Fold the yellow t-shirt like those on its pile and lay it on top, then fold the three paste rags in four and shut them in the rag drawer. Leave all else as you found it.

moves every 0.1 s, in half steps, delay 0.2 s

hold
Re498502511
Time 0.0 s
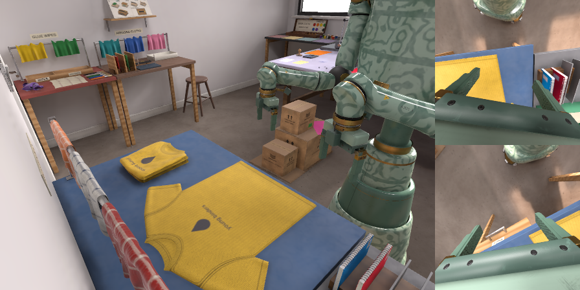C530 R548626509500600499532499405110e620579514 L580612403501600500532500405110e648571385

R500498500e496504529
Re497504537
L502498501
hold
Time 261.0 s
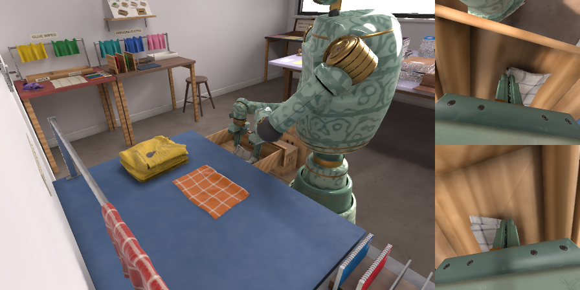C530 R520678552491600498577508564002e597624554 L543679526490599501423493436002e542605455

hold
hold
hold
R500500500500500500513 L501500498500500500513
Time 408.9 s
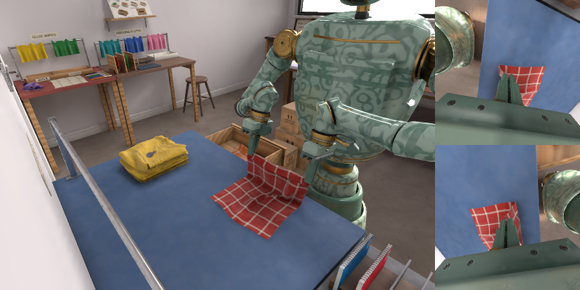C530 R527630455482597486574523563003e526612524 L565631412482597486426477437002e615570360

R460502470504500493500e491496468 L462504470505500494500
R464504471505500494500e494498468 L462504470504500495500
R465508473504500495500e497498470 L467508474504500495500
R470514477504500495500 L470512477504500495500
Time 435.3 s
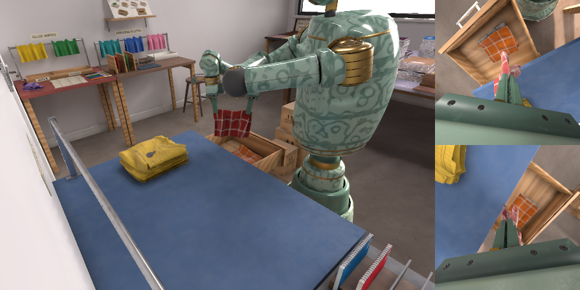C530 R495616521507600499513500599002e536588571 L529617517483598503488501401003e513560448

hold
hold
hold
hold
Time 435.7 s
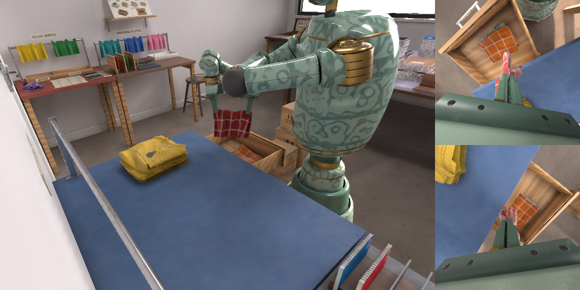C530 R495616521507600499513500599002e536588571 L529617517483598503488501401003e513560448

hold
hold
hold
hold
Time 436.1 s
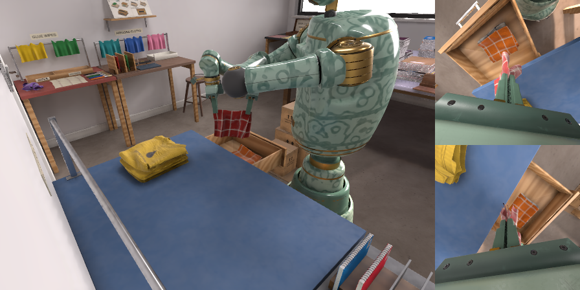C530 R495616521507600499512500599002e536588571 L529617517483598503488501401003e513560448

hold
hold
R512500516497512503500 L500500497497512500500
R525502532495522503500 L500502494495522503500
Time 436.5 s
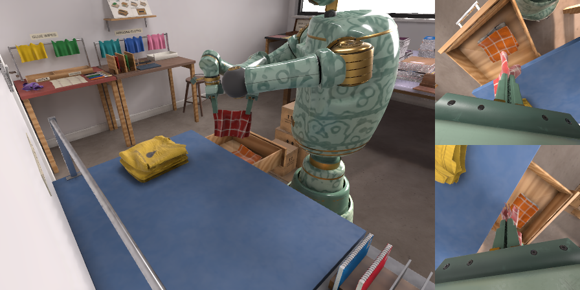C530 R495616521507600499512500599002e536588571 L529617517483598503488501401003e513560448

R528504535493526502500 L501504493493526505500
R523506531493528502500 L499506492493528505500
R519510527495526503500 L497510492493528505500
R517514526495526503500 L498512493493526505500
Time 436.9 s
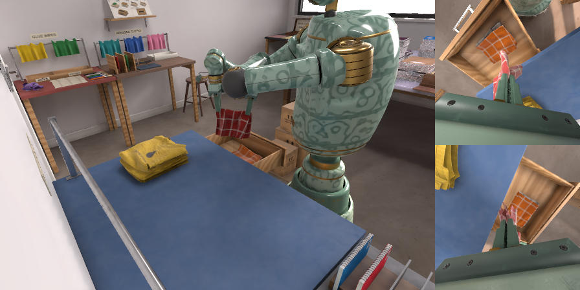C530 R500616527504600494529505596002e543594579 L529617516481598502472497404003e513561447

R517516523495526503500 L498514493495526503500e504522495
R514516520495526503500 L495516493495526503500e504524493
R510518516495528503500 L495520493493526505500e505522494
R508522515493528502500 L495522493493526505500
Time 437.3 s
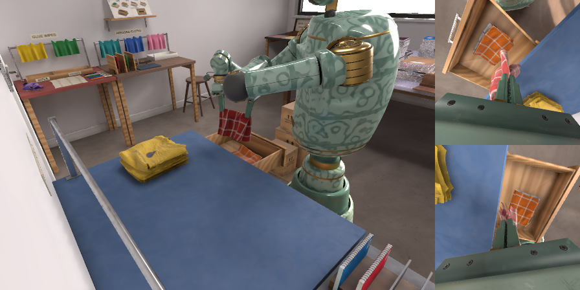C530 R503620533499599488549511586002e551601582 L528621514479598502451491414003e514565446

R508522512495526503500 L495522493493526505500
R506524508495526503500 L495524493493528505500
R503526505493526505500e537532482 L495526493495528503500
R502528504493526505500e537532476 L494528492493526505500
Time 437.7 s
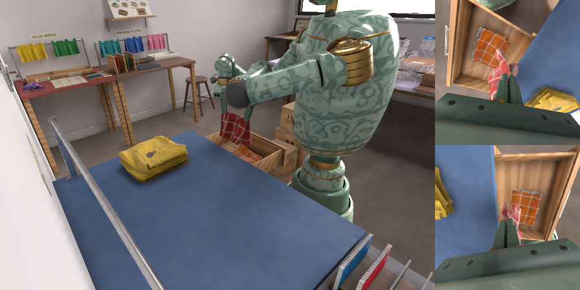C530 R505624536495599484564515575002e559608579 L527625513476597501436485424003e515570444

R499530502493522505500 L494530492492522506500
R497534497493518508500 L492532493491518508500
R494546495491510511500 L489544491485510514500
R491550492490504515500 L489548491486504519500
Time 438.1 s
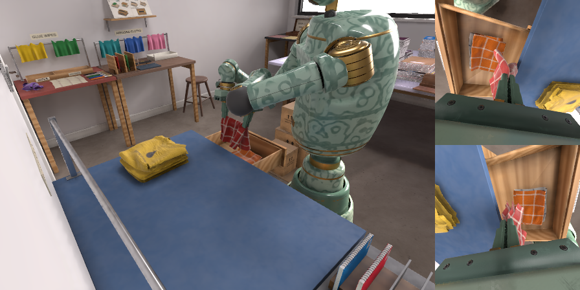C530 R504631536488597480576522561002e568616572 L526632511473596500424479438003e516575443

R495534493 L494530495491500513500
R498510496499500504500 L500508497
hold
hold
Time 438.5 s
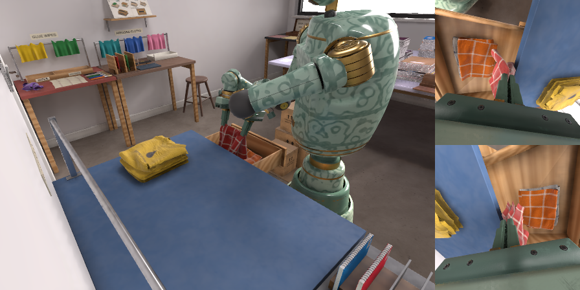C530 R503639535480595475576531557002e576621561 L524640510463593493425466443003e518577447

hold
hold
hold
hold
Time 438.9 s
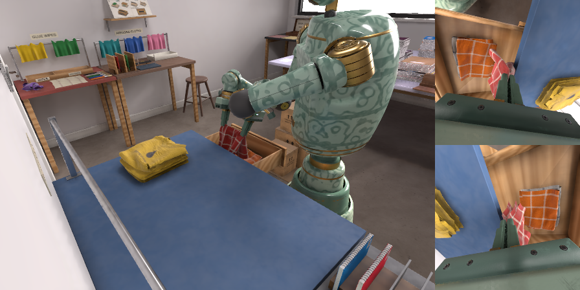C530 R503639535480595475576531557002e576621561 L524640510463593493425466443003e518577447

hold
hold
hold
R494510495499500502500 L494512492499502502500
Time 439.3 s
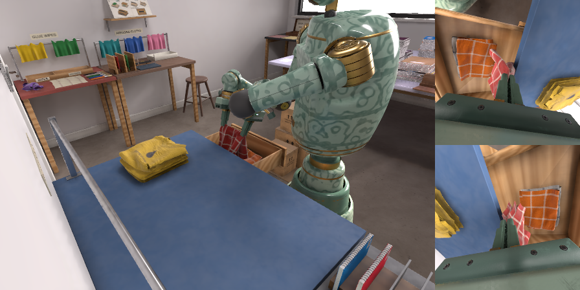C530 R503639535480595475576531557002e576621561 L524640510463593493425466443003e518577447

R486522488497500503500e507506458 L486524485496502505500e506520487
R485528484496500505500e510506445 L486526483496500505500
R486528488498500506500e512504450 L489526485496500505500
R491526492e512502452 L491526489498500506500
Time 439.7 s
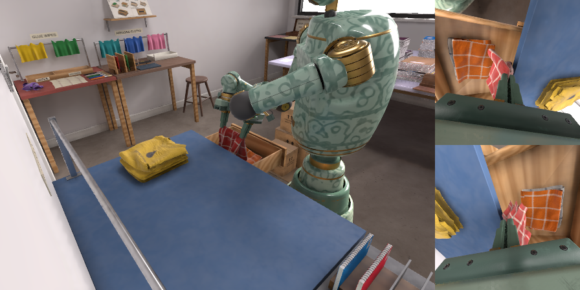C530 R501642533479594473575533557002e577621554 L522644508462592492425464444003e519580445

R492528493499500504500 L492528491496500505500
R494528495499500504500 L495530493496500505500
R497528497497500503500 L497528497
R501532498 L500530500499500502500
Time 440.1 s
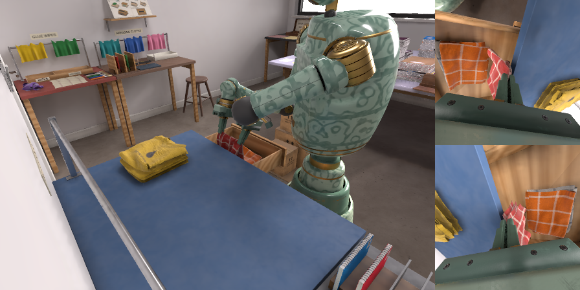C530 R498649531476593472574537557002e579622546 L520651505458590489427459445003e521584444

R504532501e514504496 L503532500
R507526504e515504505 L507526504
R511518509 L511518509
R519516514 L518516513
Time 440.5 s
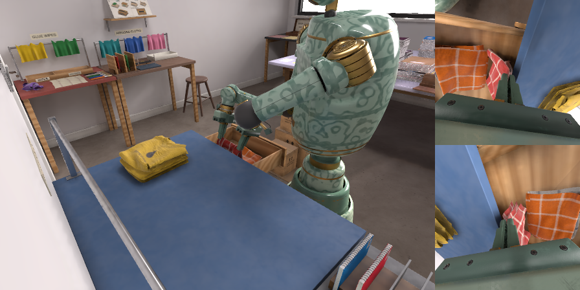C530 R499656532475592471574537556002e582622544 L520657506458590488427459445003e523587445

R524514518 L524516518501500498500
R525514519503500500500 L527514521503500497500
R525514519503500497500 L525514519504500495500
R524516518504500495500e516502500 L524514518504502495500
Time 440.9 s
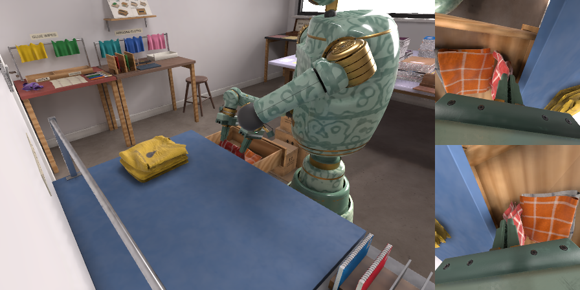C530 R502659535475592471574537556002e587623545 L524661509458590489427459445003e526590449

R522516517504500495500e514502499 L522514517504502495500
R524516518504500495500 L524516518505500494500
R524516518505500494500 L524516518505500494500
R524516518505500491500e511502499 L524516518507500492500
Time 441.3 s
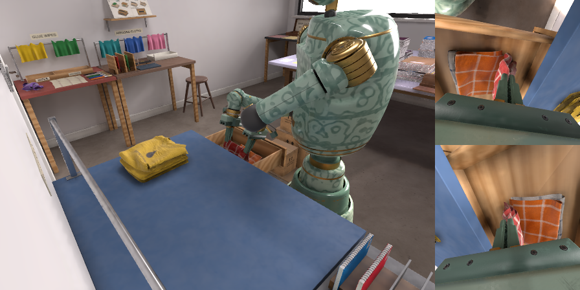C530 R508663539478594474575534557002e591624546 L529664513462592492425464444003e529593452

R524518518505500491500 L524518518508500491500
R524518518507500492500 L524518518509500489500
R524516518508500491500 L524516518511500488500
R524516518508500491500 L524516518511500488500
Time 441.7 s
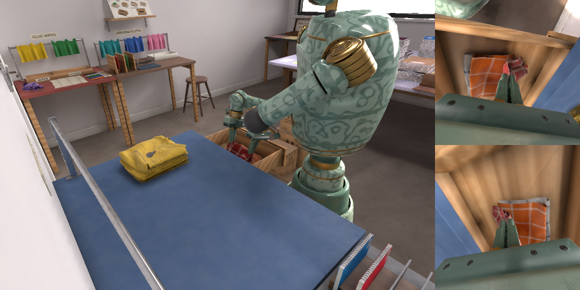C530 R513667543484596477577527558002e593624547 L535668517468595496424472442003e531596453

R524518518508500491500 L524518518511502488500
R524518518509500487500 L524518518511502488500
R524518518510500485500 L524518518512500486500
R524518518513502485500 L524518518513500485500
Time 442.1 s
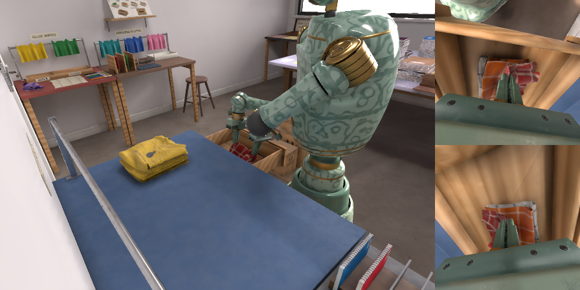C530 R518671547490598483578518560002e595625550 L540672521476597504421483441003e533598452

R522516517512500486500 L522516517512500486500
R514508512505500491500 L515510510508500491500
R505502504501500496500
hold
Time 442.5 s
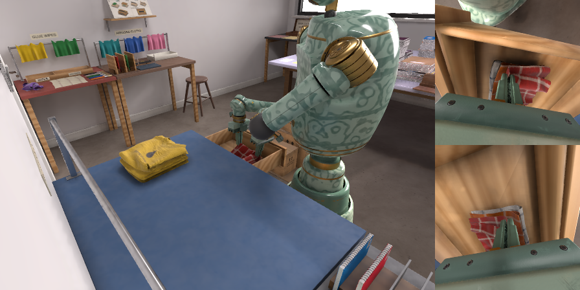C530 R523675551501600492579504561002e594625553 L545676525486598512420496440003e535601451

L500498500
R500498500502500501513 L500498500500500500512
hold
hold
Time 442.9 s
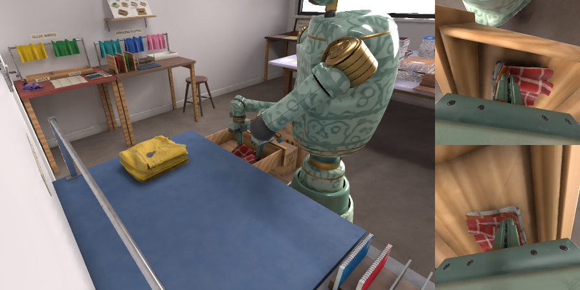C530 R523675551502600492579504561002e594625553 L545676525487598512420497440003e535601451

hold
hold
hold
R509500505498500499509 L509500505500500500509
R516498512498500499513 L516500512500500500514
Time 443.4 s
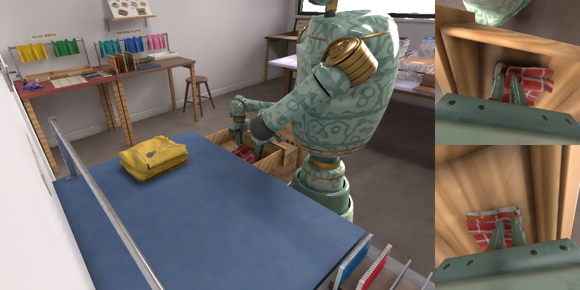C530 R523675551501600492579504561015e594625553 L545676525487598512420497440015e535601451

R518496513 L518498513
R515496510 L513494509
R512488508 L512488508
R510482506 L509484508
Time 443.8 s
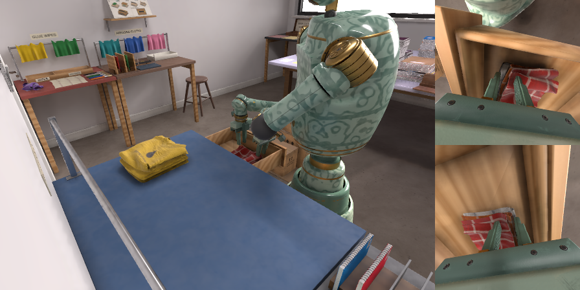C530 R527674554502600492579504561028e597625555 L548675528487598512420497440029e537601453

L505488504
hold
hold
R500498500
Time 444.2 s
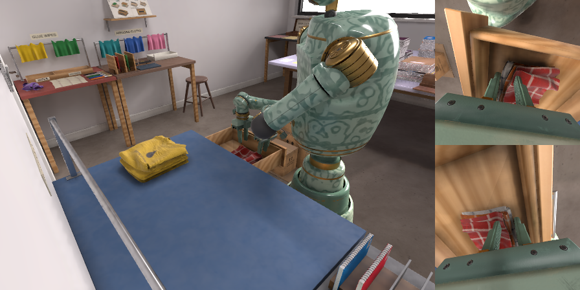C530 R528672554502600492579504561028e598625556 L549673529487598513420497440029e537601454

R500494500 L500496500
R499474502 L500476500e487486502
R497454500500502500503 L500454500500500500503
R497446500e488494545 L500446500
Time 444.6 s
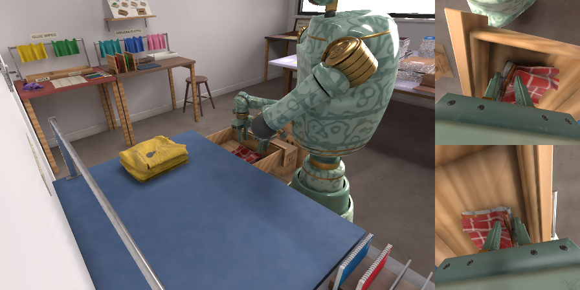C530 R527670555502600492579504561028e598625558 L549671529487598513420497440029e535600454

R498450499 L498450499
R498468499 L500468500
hold
hold
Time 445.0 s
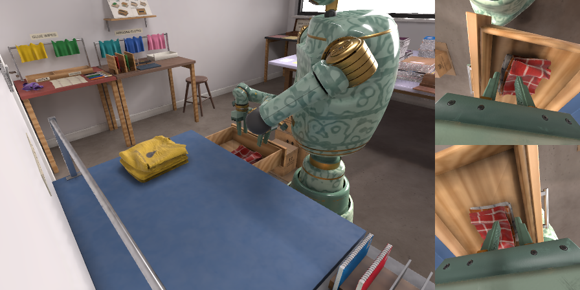C530 R527660554502600492580503560031e595623566 L549661528487598513420497440032e532596454

hold
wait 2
R506492511500490500497 L494500492499498502500
R513484522500480503500 L488502484499498502503
R516484524502476504496 L485504484499498502500
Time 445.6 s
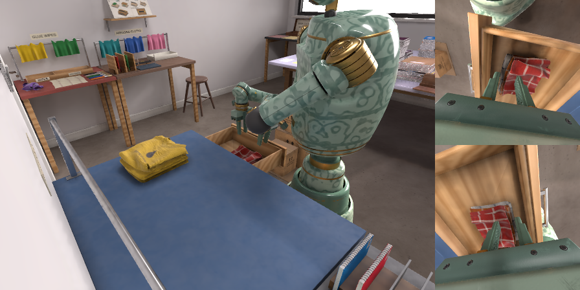C530 R527660555502600492579503561031e595623568 L549661528487598512420497440032e532596454

R516486524502476501494 L483504486499498502500
R516488522502478501500 L482506487499498502500
R517490520502478504496 L479506487499498502500
R520494520502474504500 L476506487
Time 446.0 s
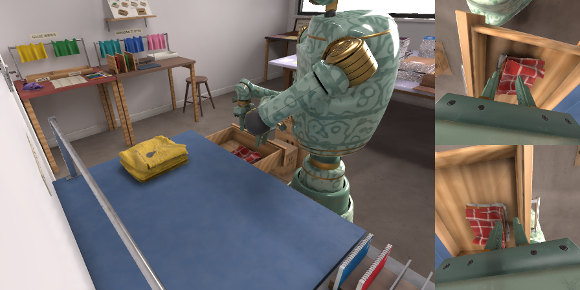C530 R530656560501600493567504574022e599621575 L545662525486598511421496438035e530595451

R520494520502472504496 L475508489
R520494520503472503500 L471510491
R521496518505472504496 L471510491500498500500
R521498516503472505500 L472510489
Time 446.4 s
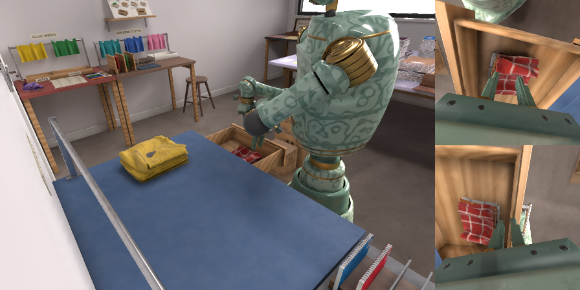C530 R535655564499600494550505586014e604619580 L540664522485598510422495438035e529595448

R522498514503472505500 L475512492500500500500
R525498511505470504500e533496499 L478514492
R526500510503468503496e533500489 L481514491
R526500507503468503500e534500485 L484516491
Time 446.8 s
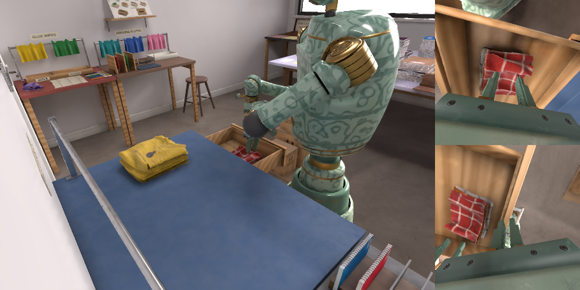C530 R540654568496600497530504595010e611618582 L534667521485598510422495437035e529595446

R526502507505468504495e537498485 L485518493
R526502507505466504500e536498483 L492518493
R524502505505466504500e533498484 L497520495
R523502504507466504500e532496485 L502520494
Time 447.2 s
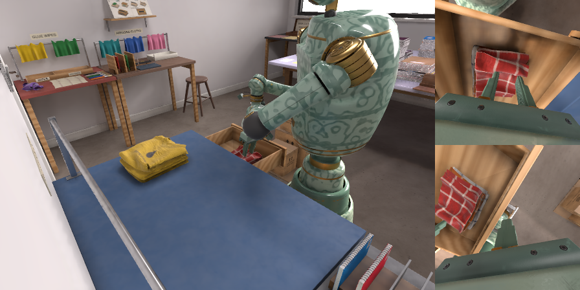C530 R546655570493600498501502600000e619618578 L530672519485598510422495437035e529596444

R523502501507466504500e530494484 L507520492
R524502500506466502500e532490491 L508520488
R526502501506466502500e533490489 L510522485
R527504502506466502500e536490481 L513520485
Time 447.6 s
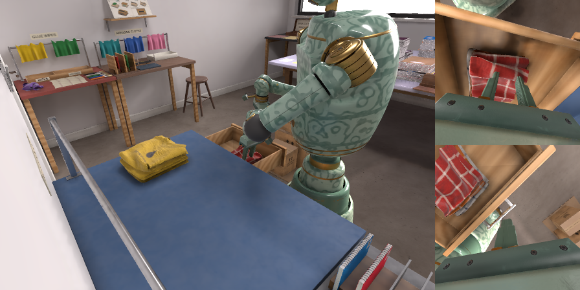C530 R550655570491600500478498598000e626616576 L531676517485598510422495437035e531598443

R526504501506468502500e536488486 L516518482
R521502500506474502500 L518512476
R517502499504478501500 L521504473
R513502498503482500500 L516500479
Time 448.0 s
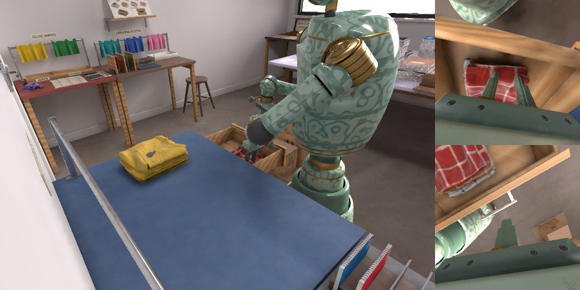C530 R556656571488599502454493589000e634614573 L534680513485598510422495437035e532600440

R513502498503484500500 L515496486
R511504496503486500500 L509484492
R511504496502490501500 L505472497
R508502499500494500500 L504466498
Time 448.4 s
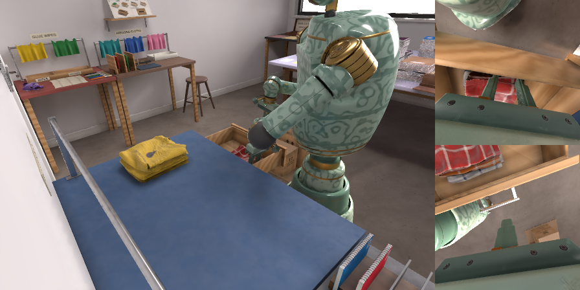C530 R559656570487599503443490581000e637611574 L538680509485598510422495437035e532601436

R506500500500496500500 L503466500
L499468502e485484502
R500500500 L499470502
L500470503
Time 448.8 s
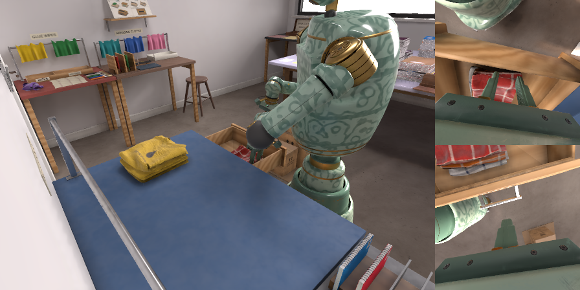C530 R560657570487599503439490578000e639611574 L538672509485598510422495437035e529598435

L499470504
L498470506
L499470507
L498470509
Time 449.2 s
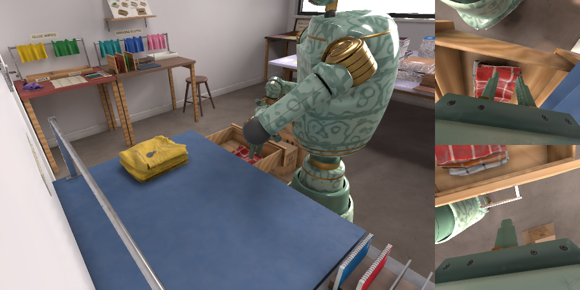C530 R560657570487599503439490579000e639611574 L538665510485598510422495437035e527595436

L498472509
L498482506
L499494502
hold
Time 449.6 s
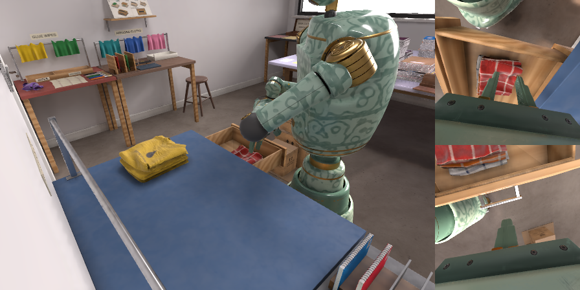C530 R560657570487599503439490579000e639611574 L537659511485598510422495437035e525593437

hold
R500534494 L495470488498496499503
R498568490 L487440475497494495505
R496572489 L484434467498492493500
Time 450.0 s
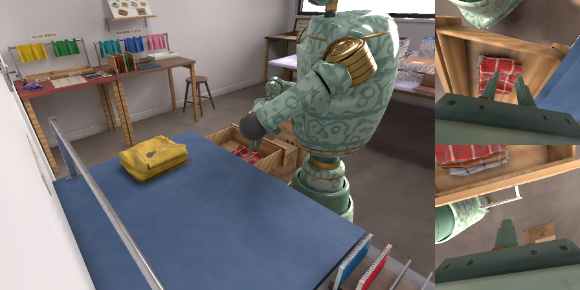C530 R560663569487599502439490579000e639611572 L536655510486599509423495436040e524591436

R497560492 L486438464498492493500
R498544496 L489444461495492493500
R501532498 L490450457497490495500
R503526500 L491452452497488495500
